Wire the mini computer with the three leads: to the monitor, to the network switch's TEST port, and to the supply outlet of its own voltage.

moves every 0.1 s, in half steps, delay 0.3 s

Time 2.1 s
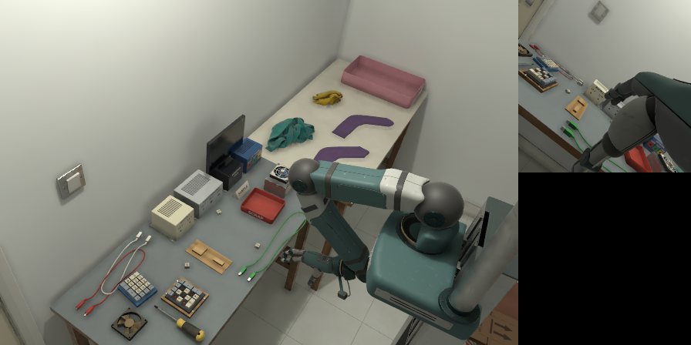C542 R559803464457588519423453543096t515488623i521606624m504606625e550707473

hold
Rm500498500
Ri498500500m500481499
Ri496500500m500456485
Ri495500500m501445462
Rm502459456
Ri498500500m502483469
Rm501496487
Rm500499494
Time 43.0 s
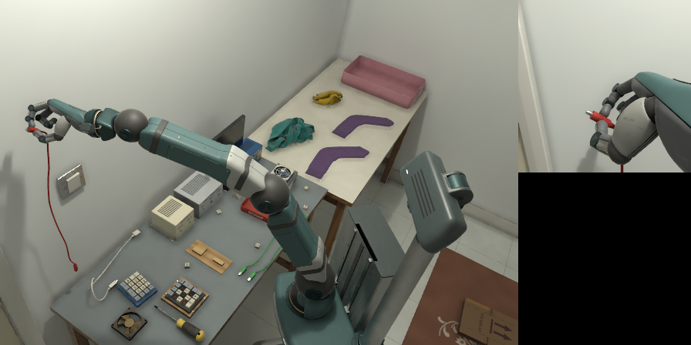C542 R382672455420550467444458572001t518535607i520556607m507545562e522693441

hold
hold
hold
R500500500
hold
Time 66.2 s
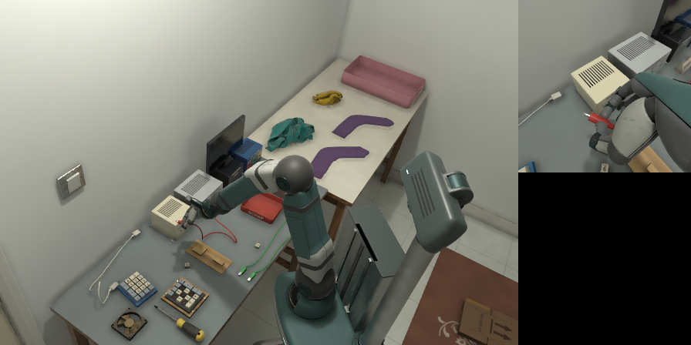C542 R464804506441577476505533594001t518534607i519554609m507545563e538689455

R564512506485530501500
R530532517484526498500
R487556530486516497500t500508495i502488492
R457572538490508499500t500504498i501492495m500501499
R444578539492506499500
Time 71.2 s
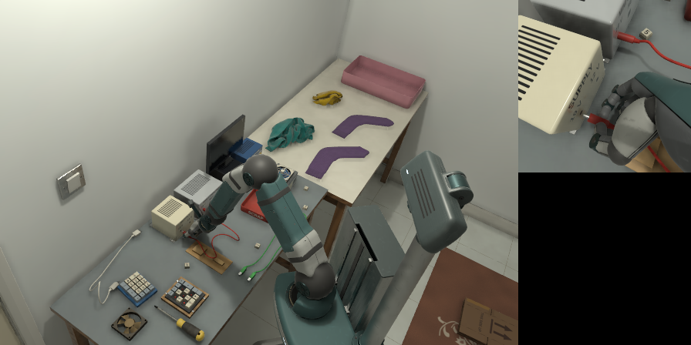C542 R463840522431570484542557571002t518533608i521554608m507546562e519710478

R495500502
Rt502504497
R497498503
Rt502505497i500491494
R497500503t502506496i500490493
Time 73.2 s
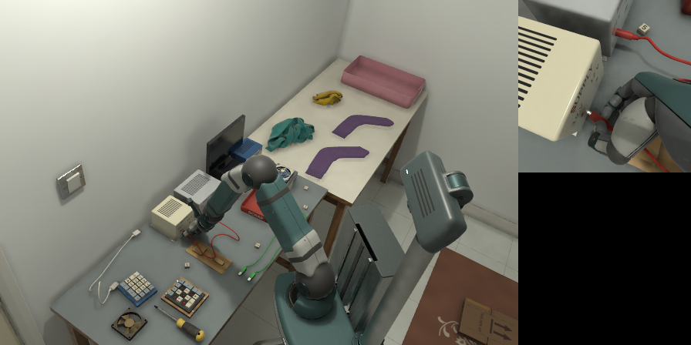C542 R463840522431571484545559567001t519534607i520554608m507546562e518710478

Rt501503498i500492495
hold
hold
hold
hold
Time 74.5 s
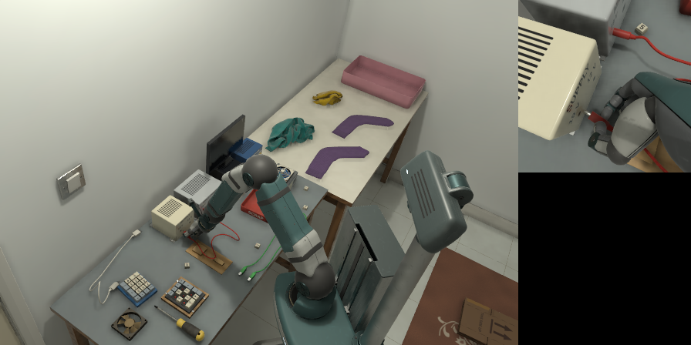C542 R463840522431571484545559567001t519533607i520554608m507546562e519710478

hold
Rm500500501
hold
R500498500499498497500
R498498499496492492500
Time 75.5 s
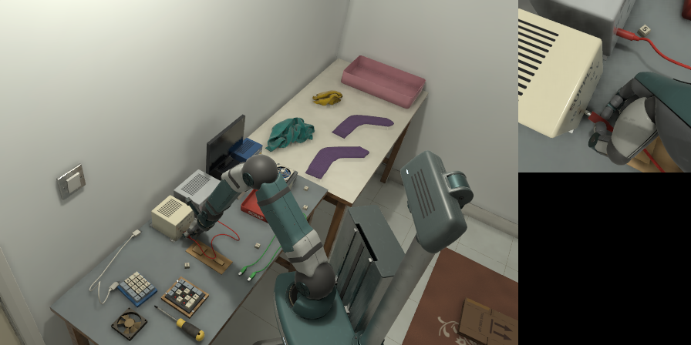C542 R463840521436574479545558568001t519533607i519554608m507545564e519710478

R495500502
R495500502500498500500
R497500503
R497500501
R497500501
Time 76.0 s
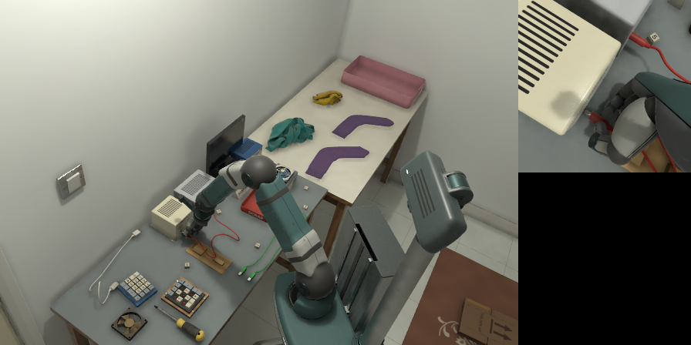C542 R463839521448579467543557570001t519533607i519554608m507545564e518711479

R497500501
hold
hold
hold
hold
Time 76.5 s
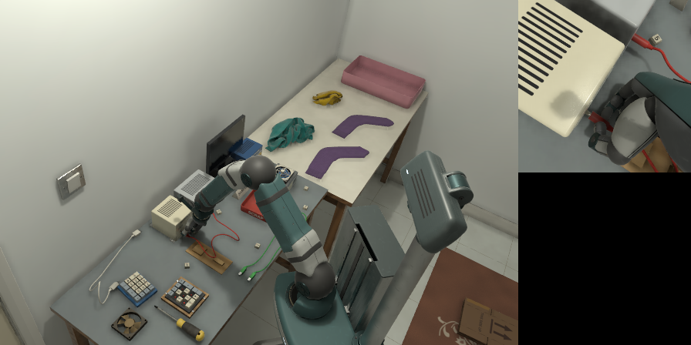C542 R462839522448579467542557570001t519533607i519554608m507545564e518712479

R497500501t498502498
R497498503
hold
R497500501t500503498i502492495
R497502501m500500499
Rt500504498i502491494
R499498504t500505498i501490494
R497498503500500500500t500506497i501489493
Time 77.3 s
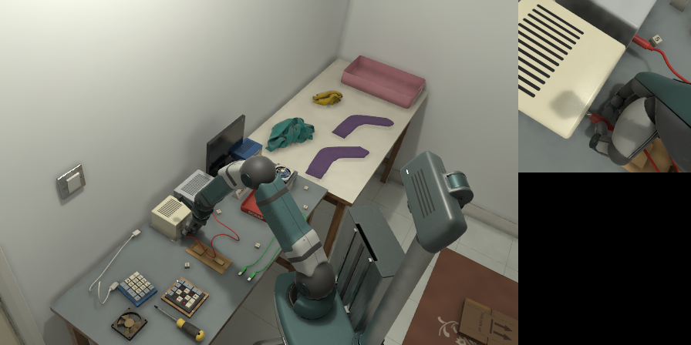C542 R462839522448579467542557570001t518533607i519554608m507545564e518712479

R497498503
hold
R497498501
hold
hold
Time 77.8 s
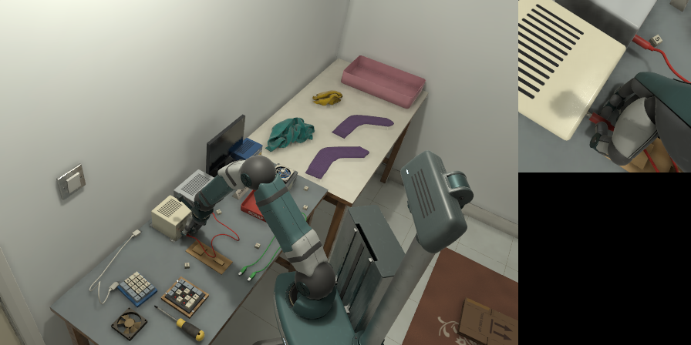C542 R462839522448579467542557570001t517534607i519554609m507545563e517712479

Rt501508496i503487491
Rt502516491i504482485m500500501
R495498502t503522486i506477480
R492498504
R490498503t503523486i506476479m500500499
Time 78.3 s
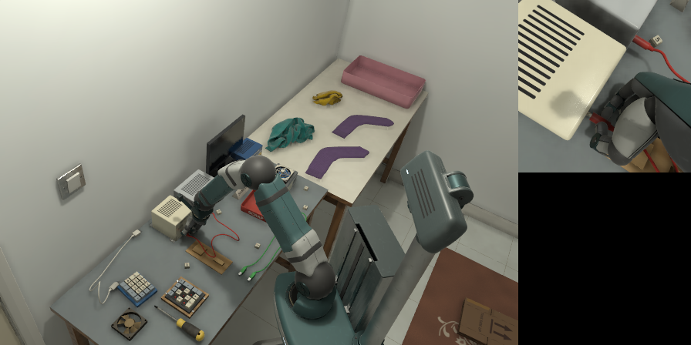C542 R462839522448579467542557570001t517534607i519554609m507545563e517712479

R490498505500498500500
R487500506
R487500506
R489500507
R489500507
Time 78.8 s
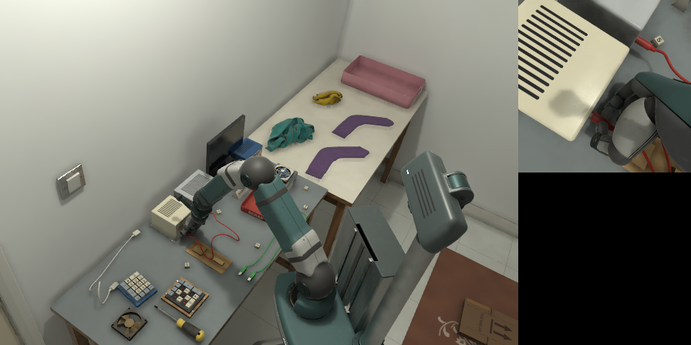C542 R461839523449579466542557570000t517535607i519554609m507545563e517713479

R489498507
hold
R490498505
hold
hold
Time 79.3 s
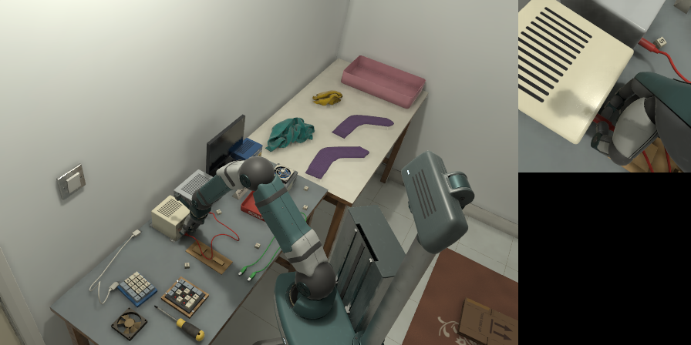C542 R460839523448579466542557570000t517535606i519554609m507545563e516713480

R489496507
R488496509
R487496508
R485494507t504523484i506476481
R484496509
R482496509
hold
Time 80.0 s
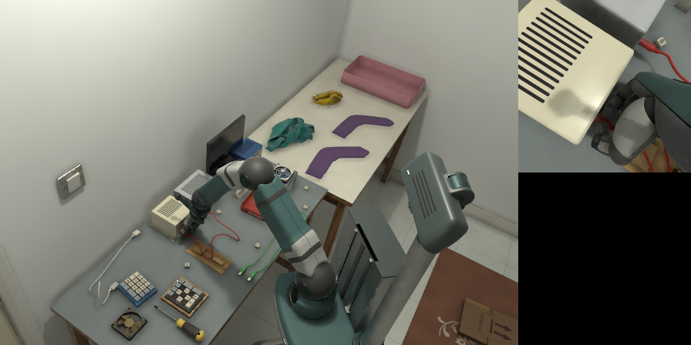C542 R460839523449579466543558570000t516535606i519554609m507545563e516714480

R484498509
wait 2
R483498511
R481498512
R480498514
R480498514
R479496516
R478496515
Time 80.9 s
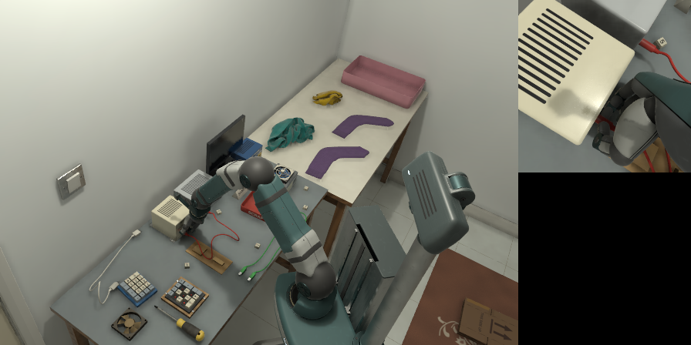C542 R459839524449579466543558570000t515535606i519555609m507545563e516714480

hold
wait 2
R483498511t507519487i505478483
R488498509t507516489i505480485
R491498507t506515491i504482487
R494498506t506514492i504483488
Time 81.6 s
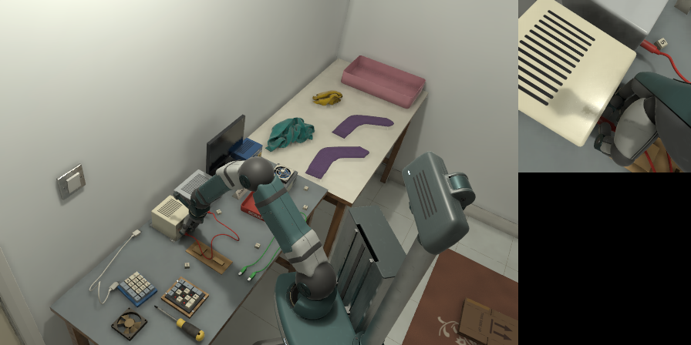C542 R459839524449579466543558570000t513536606i518555609m507545563e516714480

R494498504t505513492i504484489
R494498504t505512493
Ri503485490
R494498504t504512493
Rt504511493
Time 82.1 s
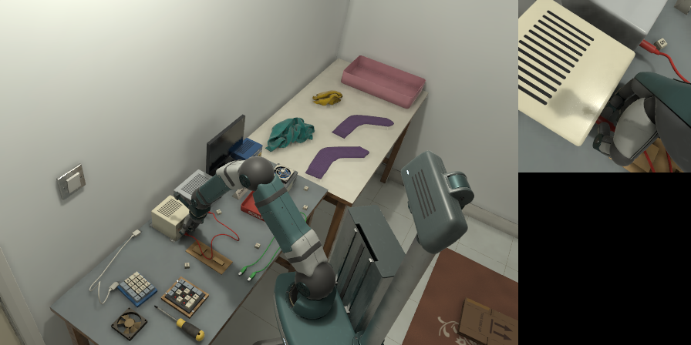C542 R459839524448579467542557570000t514535606i519555609m507545563e516713480

Ri503486491
R494498504t504513492i503484489
R497498503t504517489i504481486
R499498502
R500500500
R503500499
R503500499500500500500
R503500499
hold
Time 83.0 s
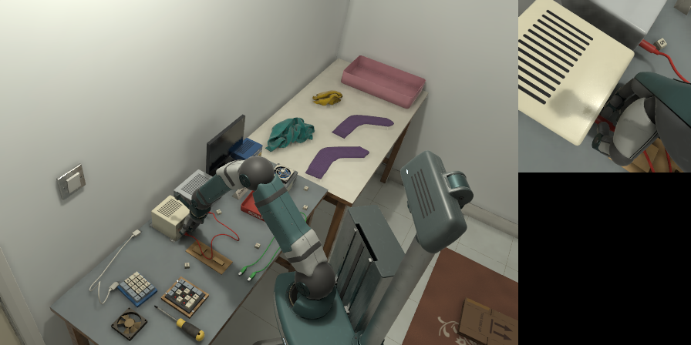C542 R460839524448579467542557570000t515535606i519554609m507545563e517713480

Ri504481486
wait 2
Rt502509495i502489494
Rt500500499i500499500
Rt500498500i500502500
Rt500496500i500504500
R501500498t500490499i499513498m500499503
Rt500490500i498513498m500499506
Rt501496500i499507499
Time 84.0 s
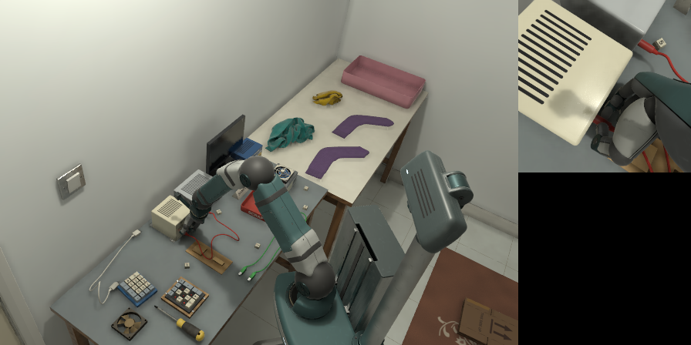C542 R460839524448579467542557570002t516533607i519556610m507545563e517713480

Rt502502500m499500506
Rt501504500i500498500m499500506
hold
hold
R513484505500502500500
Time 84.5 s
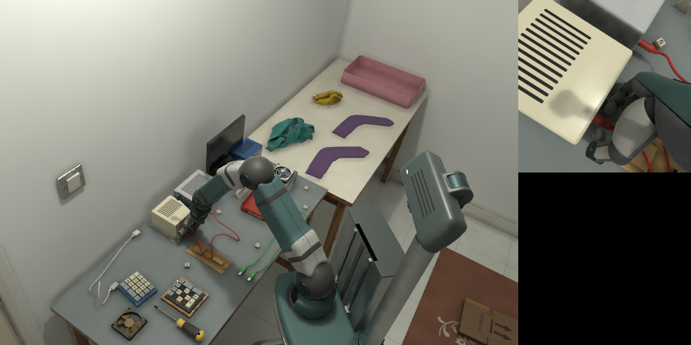C542 R460839523448579467542557570014t517526606i517567608m506543570e517713480

R527468507502504501500
R534458501505500504500
R536454494511494506500
R540448482518488510500
R545444474523482512500
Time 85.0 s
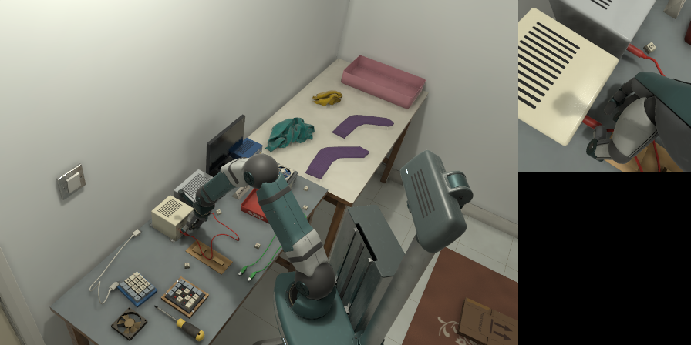C542 R464835524447579468543557570012t517528606i517566608m506543574e519710479

R547444470528480512500
R542446470526480509500
R532458475521484505500
R523470483515490505500
R512486491508496503500
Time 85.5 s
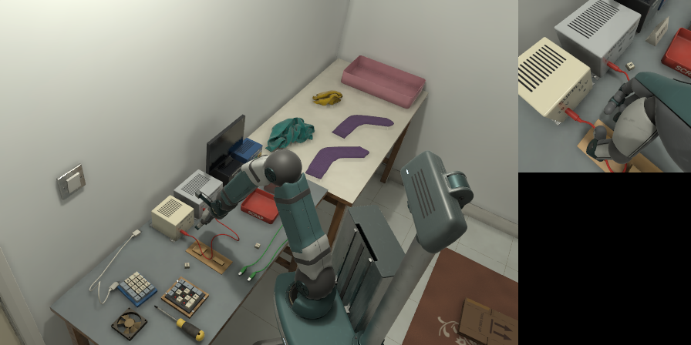C542 R475820519443579477527544586012t517528606i517566608m506543574e532696468

hold
R498500499
hold
hold
Rt501498503i499504506
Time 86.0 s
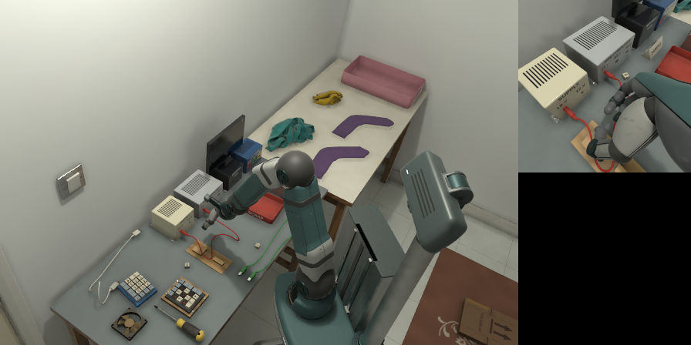C542 R480815516442579481520536591012t517528606i517566608m506543574e539691462

Rt501487514i498516515
Rt500473518i497530516
Rt498466512i499532508
Rt499474503
Rt498487499i501509498
Rt499494498
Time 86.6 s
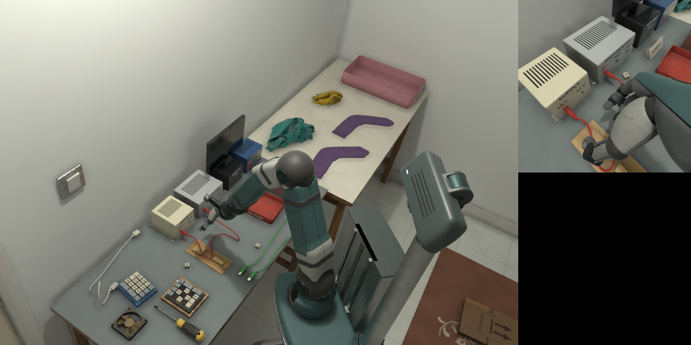C542 R480815516442579481520536591044t518509623i514591625m506544574e539691462

hold
R501500503502500501500t499509501i500494502
R508500513508498501500t499515502i500489502
R519500526512498502500t500514501i500488501
R533500545518500504500i500489500
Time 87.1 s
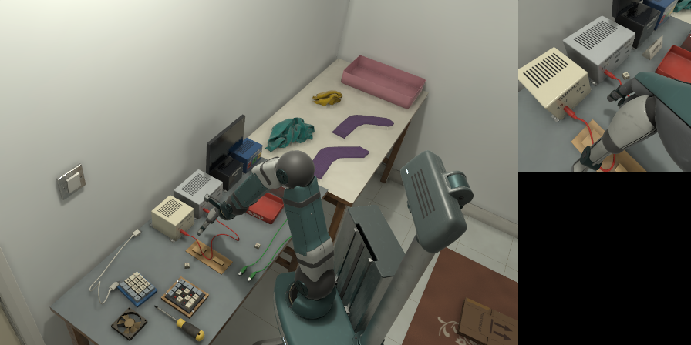C542 R480814516442579481520536591071t516488623i515606624m506544574e539691462

R544500562522504504500t500505500i500490499
R549500572523506502500t500500498i500489500
R550500575521506501500t500501498i500488500
R549500570523504500500t500508499i500488500
R546502563524502498500t500511500i500488500
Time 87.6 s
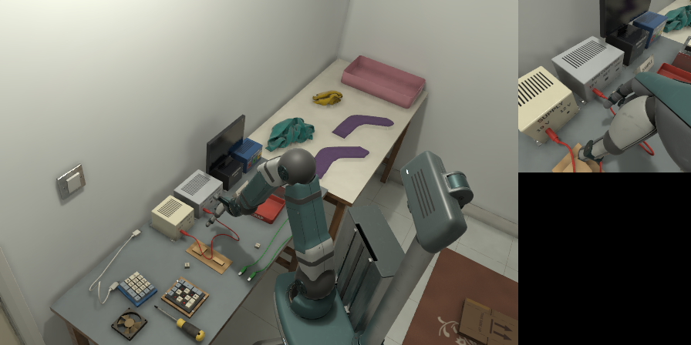C542 R487814528440580493520523595044t515505626i515586625m506544574e541692465

R534500548520502498500t500511500i500488500
R524500530515500499500t500510500i500495500
R512500515509500499500t500510500i500495500
Rt500510500i500498500
Rt500502500i500494499
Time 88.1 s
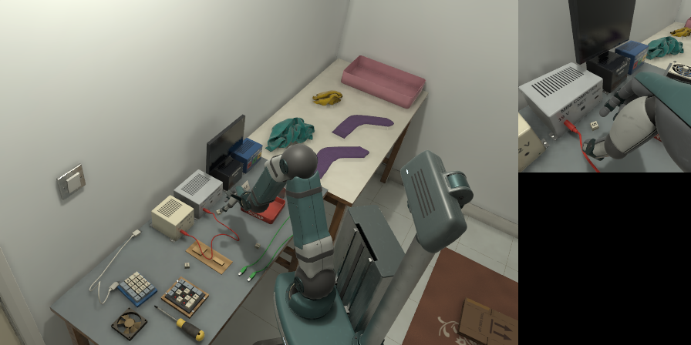C542 R497814545441580511522504597025t515516624i515569626m506543574e543695474

Rt501512497i502485496m500500498
Rt500503499i500497499m500500501
Rt501512497i501492497m500500499 B497500504
Rt500498501i499509502m500500501 B491500512
Rm500500501 B483500521
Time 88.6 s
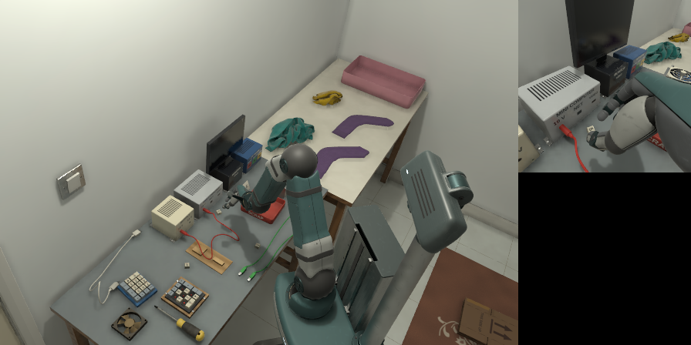C542 R498815546441580513522501597006t516529623i516558624m506543573e543696475

Rt499495502i499508502 B477499530
B471499538
B465499544
R501500498 B459498550
B455498559
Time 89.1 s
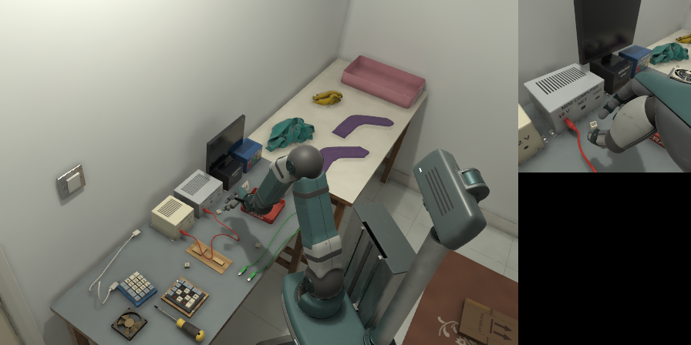C542 R498815542440580508515501599011t515528624i516565625m506544574e547696475

B451497564
B447497568
B443496572
R500500500 B440496576
R498500499 B438495578
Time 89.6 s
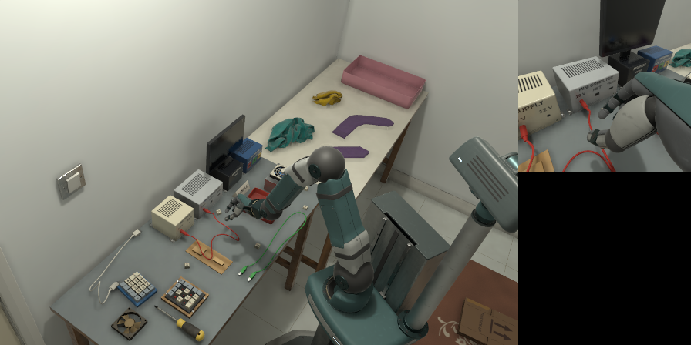C542 R500815529440580495493501600011t515528624i516565625m506544574e562696475

B437495579
B437495579
B437495579
B438495578
B440495576
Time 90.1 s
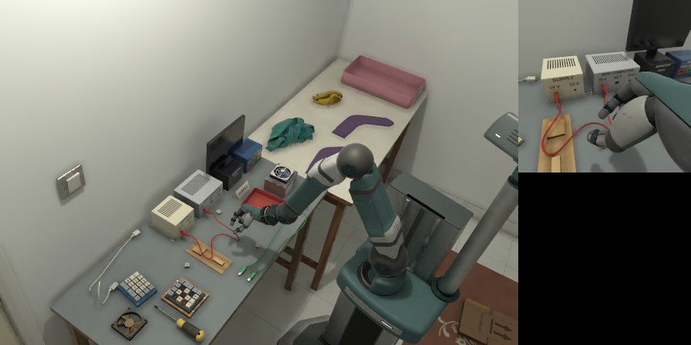C542 R508815515444580477464501593011t515528624i516565625m506544574e582696480

B442496573
B445496568
B449496565
B453497560
B457497552
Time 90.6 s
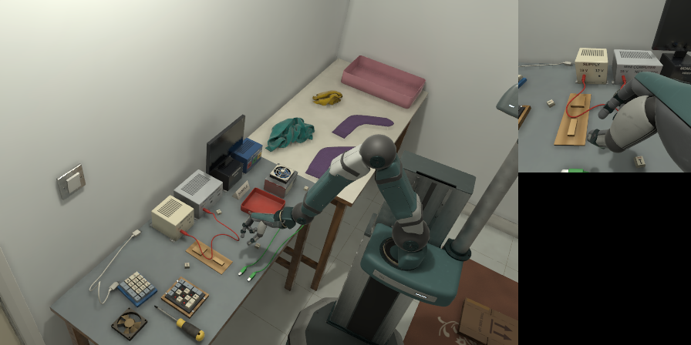C542 R519815503453580462438501579011t515528624i516565625m506544574e601696492

B463497546
R500500500 B469498539
B475498529
R498500499 B481499522
B487499514
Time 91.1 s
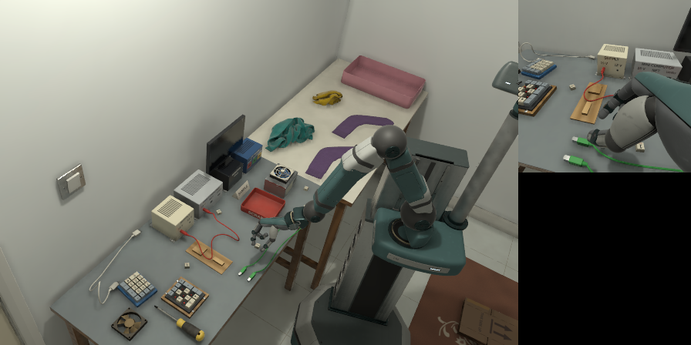C542 R529814497462580452423501563011t515528624i516565625m506544574e611696504

R500500500 B494499507
hold
hold
hold
hold
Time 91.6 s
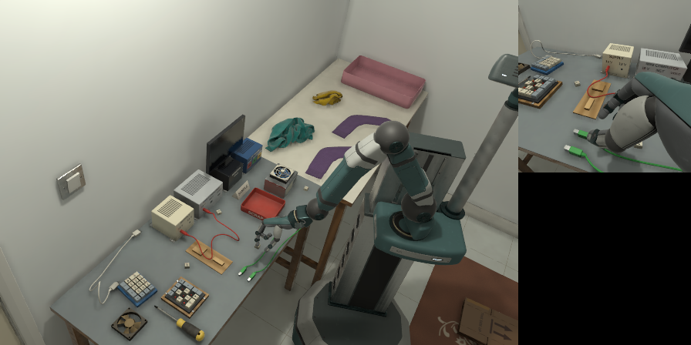C542 R532814497465580451419501559011t515528624i516565625m506544574e615696510

hold
hold
hold
hold
R495520502499502502500t500496500i499505500 B500500500
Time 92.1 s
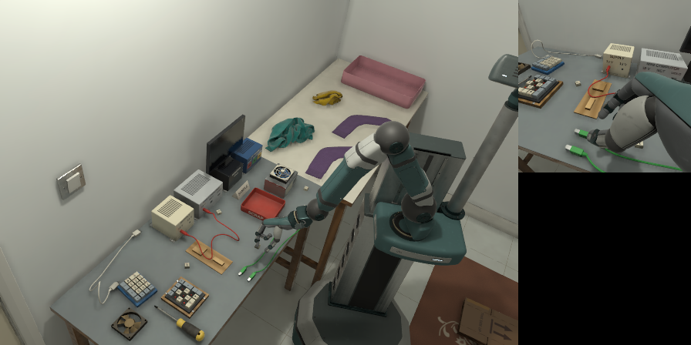C542 R532815496465580451419501559011t515528624i516565625m506544574e615696510

R488540504
R481558506497504503500
R480566508496506505500i500501500
R485558507497504503500
R489542507497504501500
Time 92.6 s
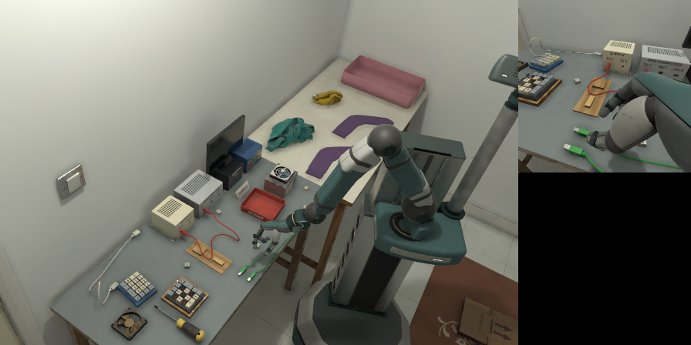C542 R530820496464579450420501559016t515525624i515569625m506544574e610699510

R494522504499502502500
hold
hold
hold
hold
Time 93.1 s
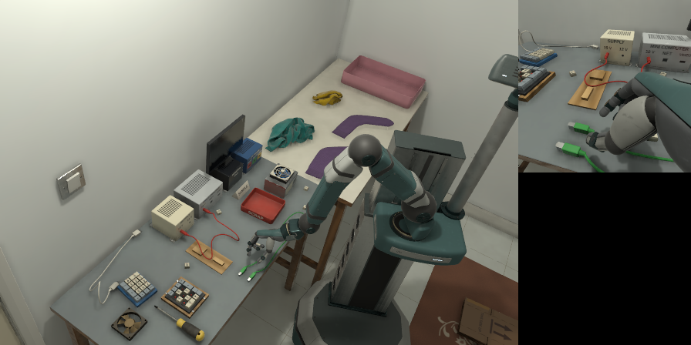C542 R527832498461577450421500562017t515524624i515570625m506544574e598709510

R487510493500498500500
R474520489503496499500
R467528484503496499500
R466530484503496499500
R470528487503496499500
R478526490503496499500
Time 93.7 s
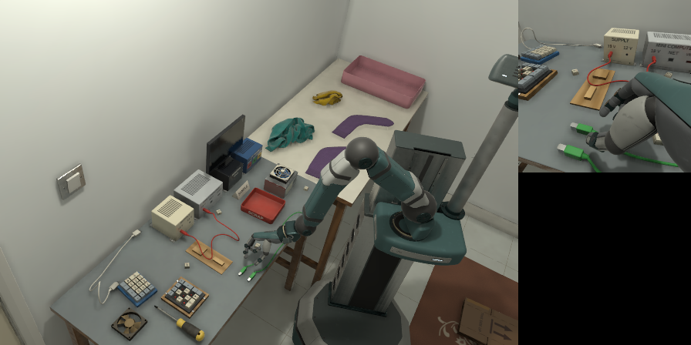C542 R523835496462578450420500560017t515524624i515570625m506544574e596712509

R487524495
R494522500500500500500
R495514502
R494502506
R494494506500502500500
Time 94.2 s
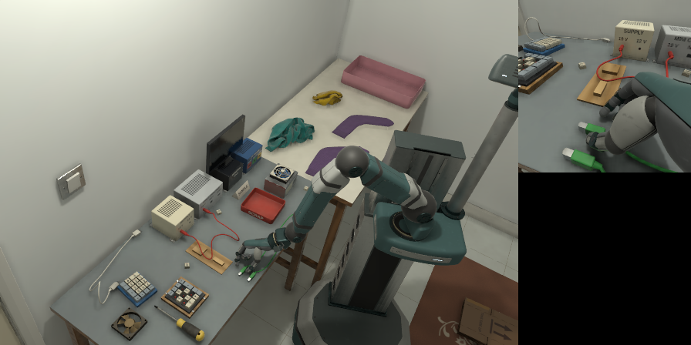C542 R517842493465579450418500558017t515524624i515570625m506544574e590719507

R494490506
R492490506
R491490507500502500500
R491492507
R489494507
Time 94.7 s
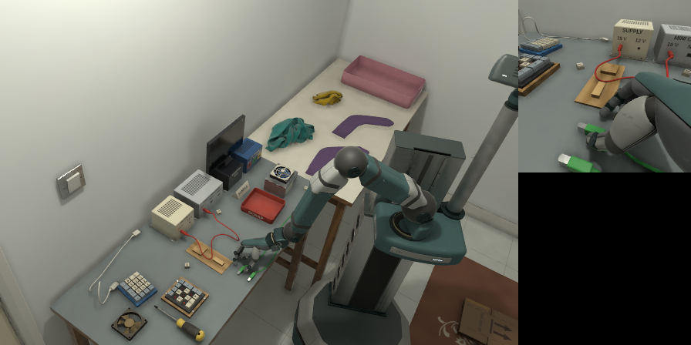C542 R515842495464579450419500559017t515524624i515570625m506544574e590720508

R488496509500502500500
R490498509
R494498504
R501494498
R511492493500498500500
